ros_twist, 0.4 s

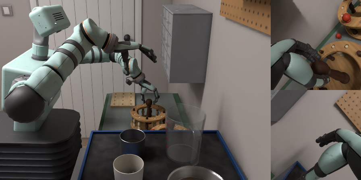R 496 -236 444, 42 8 -90, 89 17 43, 81, tips 13 -10 103, 18 89 104, 3 90 105. L 547 90 155, -1 -1 -100, -100 7 1, 36, tips 13 -15 104, 20 -64 105, 5 -63 105. Base. Camera 484 -1071 710, -1 92 -39, 100 1 0

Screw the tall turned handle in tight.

right_twist: {linear: {x: 0.000, y: -0.002, z: 0.000}, angular: {x: 0.00, y: 0.00, z: 0.00}}
right_gripper: {position: 0.081}
right_thumb: {thumb_x: 0.000, thumb_y: 0.000, thumb_z: 0.000}
right_index: {index_x: 0.000, index_y: 0.000, index_z: 0.000}
right_middle: {middle_x: 0.000, middle_y: 0.000, middle_z: 0.000}
left_twist: {linear: {x: 0.000, y: 0.000, z: 0.001}, angular: {x: 0.01, y: -0.02, z: 1.45}}
left_gripper: {position: 0.024}
left_thumb: {thumb_x: 0.000, thumb_y: -0.008, thumb_z: 0.000}
left_index: {index_x: 0.000, index_y: 0.017, index_z: 0.000}
left_middle: {middle_x: 0.000, middle_y: 0.016, middle_z: 0.000}
cmd_vel: {linear: {x: 0.000, y: 0.000}, angular: {z: 0.000}}
